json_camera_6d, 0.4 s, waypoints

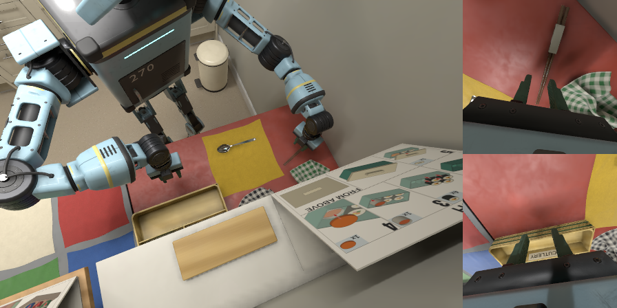R -221 85 839, 2 47 88, 93 -33 15, 46. L 301 -39 993, -4 34 94, 67 71 -23, 34. Base. Camera 964, 4 -33 -94
{"right": {"position": [-0.221, 0.085, 0.839], "rotation": [-0.363, -0.817, 0.449, 0.932, -0.329, 0.153], "gripper": 0.046}, "left": {"position": [0.301, -0.039, 0.993], "rotation": [0.745, -0.614, 0.259, 0.665, 0.711, -0.229], "gripper": 0.034}, "base": [0.000, 0.000, 0.000]}

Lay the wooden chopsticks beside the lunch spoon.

{"right": {"position": [-0.221, 0.085, 0.839], "rotation": [-0.363, -0.817, 0.448, 0.932, -0.330, 0.153], "gripper": 0.046}, "left": {"position": [0.324, -0.032, 1.000], "rotation": [0.747, -0.616, 0.251, 0.664, 0.711, -0.231], "gripper": 0.034}, "base": [0.000, 0.000, 0.000]}
